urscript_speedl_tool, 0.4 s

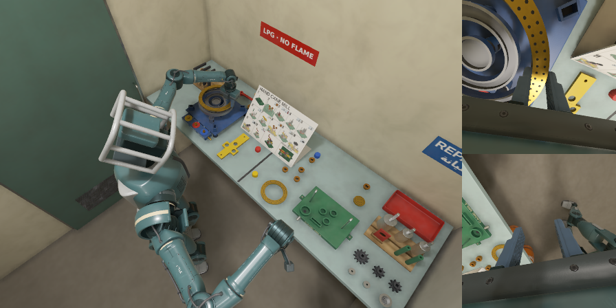R 134 980 236, 0 100 0, -85 0 -53, 46. L -26 1153 1144, -2 100 1, 80 3 -61, 22. Base. Camera 2153, -1 83 56, 100 2 0

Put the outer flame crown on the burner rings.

speedl(in_tool([0.000, 0.000, 0.000, 0.00, 0.00, 0.00]), a=5) # right
rq_move(148) # right
speedl(in_tool([-0.008, -0.002, 0.023, 0.05, -0.01, 0.00]), a=5) # left
rq_move(255) # left
set_base([0.000, 0.000, 0.000])
